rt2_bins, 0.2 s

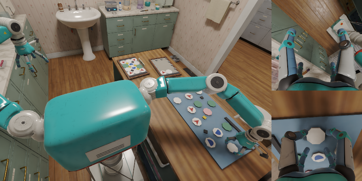R -334 -656 46, 0 1 -100, 75 66 1, 65, tips 0 -39 123, 40 0 123, 0 40 123, -40 0 123. L 498 282 274, 0 0 -100, 0 -100 0, 126, tips 0 73 123, 73 0 123, 0 -73 123, -73 0 123. Base. Camera -327 10 768, 60 -32 -74, -41 -91 6

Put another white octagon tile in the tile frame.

0 126 127 126 128 128 130 122 128 128 128 128 128 128 128 128 128 128 128 128 128 128 128 128 128 128 0 128 128 128 128 128 128 128 128 128 128 128 128 128 128 128
